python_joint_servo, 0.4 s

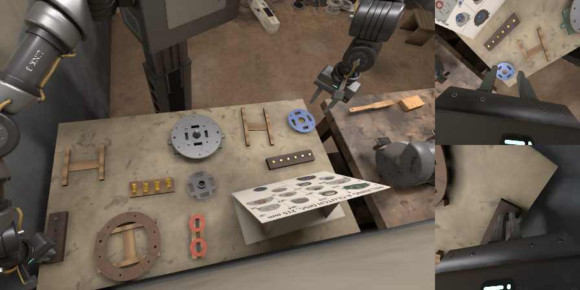R joints 67 63 -122 42 -42 28 -109, 384 -745 43, 0 0 -100, 22 -98 0, 10. L joints 110 23 -116 97 -70 16 -95, 550 199 309, 0 0 -100, -97 -22 0, 43. Torso joints 914. Base. Camera 672 -391 878, -31 34 -89, 61 79 9
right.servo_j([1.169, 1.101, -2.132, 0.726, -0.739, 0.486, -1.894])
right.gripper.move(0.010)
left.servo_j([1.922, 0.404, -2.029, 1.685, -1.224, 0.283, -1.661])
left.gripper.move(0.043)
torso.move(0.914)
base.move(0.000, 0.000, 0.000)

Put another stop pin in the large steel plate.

right.servo_j([1.404, 1.261, -2.104, 1.065, -0.926, 0.267, -1.886])
right.gripper.move(0.000)
left.servo_j([1.922, 0.406, -2.029, 1.687, -1.224, 0.282, -1.661])
